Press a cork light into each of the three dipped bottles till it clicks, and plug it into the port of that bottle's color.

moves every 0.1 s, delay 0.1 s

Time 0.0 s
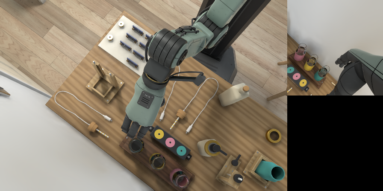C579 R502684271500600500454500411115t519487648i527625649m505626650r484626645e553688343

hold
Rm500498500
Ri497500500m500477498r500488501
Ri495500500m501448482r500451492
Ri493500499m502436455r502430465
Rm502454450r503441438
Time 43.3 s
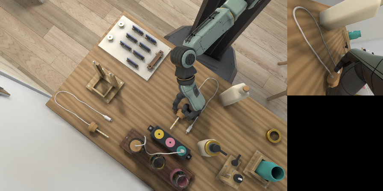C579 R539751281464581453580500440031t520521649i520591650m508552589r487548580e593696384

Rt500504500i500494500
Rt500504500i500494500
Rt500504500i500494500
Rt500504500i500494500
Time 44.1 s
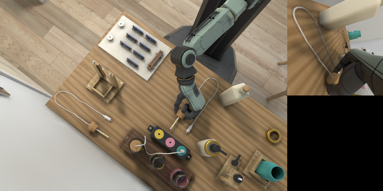C579 R539751281464581453580500440021t520527649i520582651m508552589r487548580e593696384

Rt504542484i507459482
Rm500500496r500500496
Rt505542484i507458481m500500496r500500497
Rm500500496r500500497
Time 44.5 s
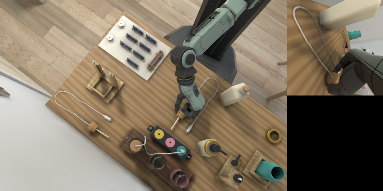C579 R539751281464581453580500440017t519530648i522581650m508552584r487549575e593696384

Rt506541484m500500496r500501497
hold
R500494500m500500496r500501497
R500482500500500499500
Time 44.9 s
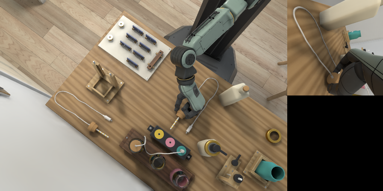C579 R539751281464581453580500440017t520530649i520580650m508552580r487550571e593696384

R499471501501501497500m500501497r500501497
R498465500501503495500
R498463499502505492500
R497460499503508489500m500501499r500501499
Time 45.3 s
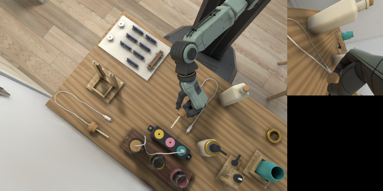C579 R539738282468583455578496437018t520530649i520580650m508553576r487551568e593696383

R496459499504510486500
R496462500504510485500
R495464499504510485500
R495467499504510485500
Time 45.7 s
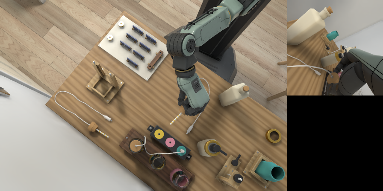C579 R538721282480591464566485426018t520530649i520580650m508554575r487551568e588697378

R496469500504510484500
R496471500503510484500
R495472500503510485500
R495472500504509485500
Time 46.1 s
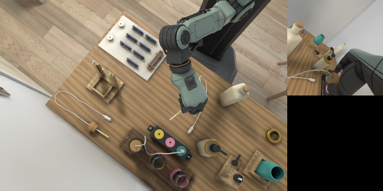C579 R537707282498595470548475416018t520530649i520580650m508554575r487551568e580697371

R495473500504510485500
R495475500504510485500
R495475501504510484500
R495475501504510484500
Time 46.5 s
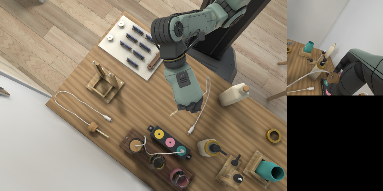C579 R536695283516595475529471409018t520530649i520580650m508554575r487551568e573697366

R495476501503510485500
R495476501503510485500
R495476501504510485500
R495476501504510485500
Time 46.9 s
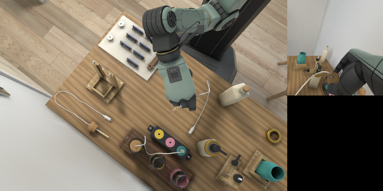C579 R534683284536590476504472404018t520530649i520580650m508554575r487551568e564695361

R495477502504510485500
R494477502504510485500
R494476502503510485500
R495476502503509485500
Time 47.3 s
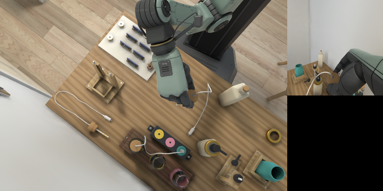C579 R532673284551582474486478403018t520530649i520580650m508554575r487551568e559694360

R495475502504510485500
R495474502504510484500
R494473502504510484500
R493472502504510485500
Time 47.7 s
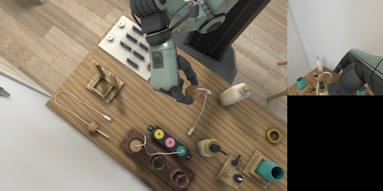C579 R531661285565570469467489406018t520530649i520580650m508554575r487551568e553692358

R492468501503508487500
R488462497502506491500
R486478489501503495500
R488512477500501498500
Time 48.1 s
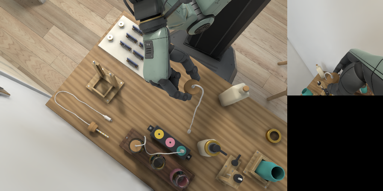C579 R526646284572560464455499410018t520530649i520580650m508554575r487551568e542687354

R492535469
R497542466
R501541464
R503537460500501500500
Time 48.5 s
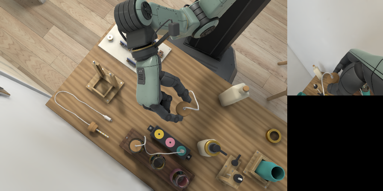C579 R523662268573558464456500410018t520530649i520580650m508554575r487551568e547689351

R505531456
R507525452
R509521450
R509519449
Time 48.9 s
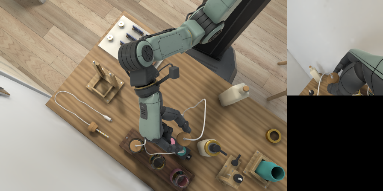C579 R525672250573558464456501410018t520530649i520580650m508554575r487551568e550689347

R509518449
R509518449
R508521454
R506527462
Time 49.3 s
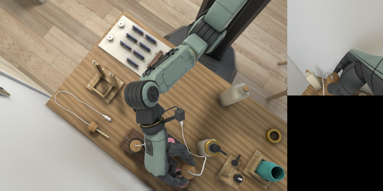C579 R529681226573558465456501410018t520530649i520580650m508554575r487551568e550684335

R504528474
R502524487
R501517496
hold
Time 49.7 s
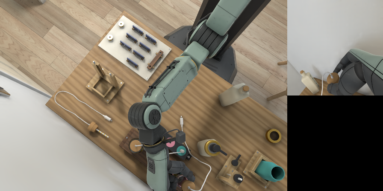C579 R530691218573558464455501410018t520530649i520580650m508554575r487551568e551684333

hold
hold
R500501500500500501500
hold
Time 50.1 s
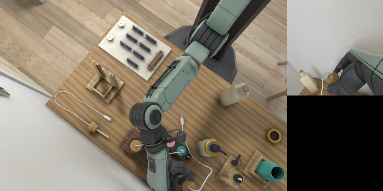C579 R530692218572559464455500411018t520530649i520580650m508554575r487551568e551684333

hold
hold
R500508500501500499500
R500518500
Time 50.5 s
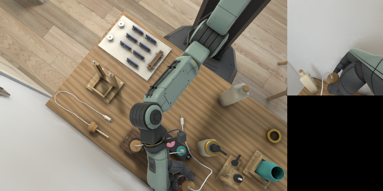C579 R530692218572559464455500411018t520530649i520580650m508554575r487551568e551684333

R500525499
R500528499500500499500
R501526500
R500522501
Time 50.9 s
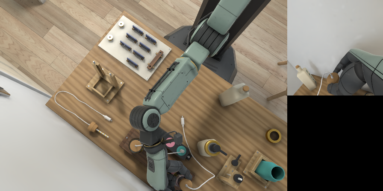C579 R530704218574558464456502410018t520530649i520580650m508554575r487551568e552685334

R500516501
R500512500
R500511500
R500510500
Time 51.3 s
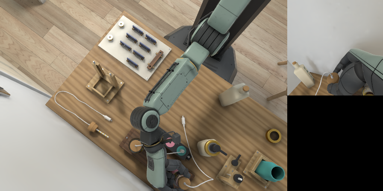C579 R530710218574558464455501411018t520530649i520580650m508554575r487551568e552685335

R500508500
R500506500
R500506500498501501500
R500508500497501502500
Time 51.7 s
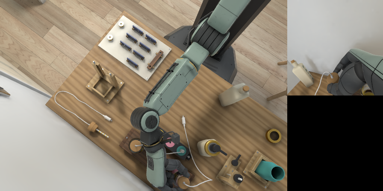C579 R530713218573557463455500411018t521530649i520580650m508554575r487551568e552685335

R501510500497500502500
R501513499497500502500
R501515499497500502500
R501516499498500502500
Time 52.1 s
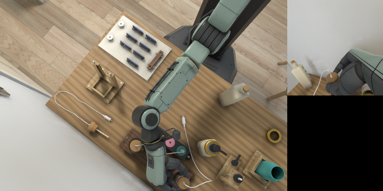C579 R530714218571557459455492411018t526529649i520580650m508554575r487551568e553686336

R502518499498500502500
R502519499499500502500
R502515499503500500500
R503509499507500498500
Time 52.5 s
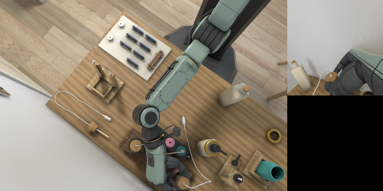C579 R530715218570557457456488411018t529530649i520579650m508554575r487551568e553686336

R503504499509500497500
R502499500509501496500
R502496500507500497500
R502493500504500499500
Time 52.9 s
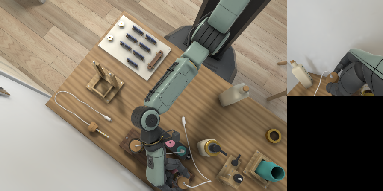C579 R530714218573558462455499411018t522529649i520580650m508554575r487551568e553686336

R501493500502500499500t505542484i508459482
hold
hold
hold
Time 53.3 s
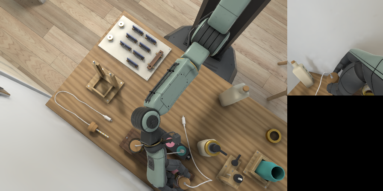C579 R530712218573558464455502411018t521530649i520580650m508554575r487551568e552685335

R500502500t505532489i506468488
R500504500t502511498i502489498
R500503500t499500500i499500500
R499500501t499499500i498500500
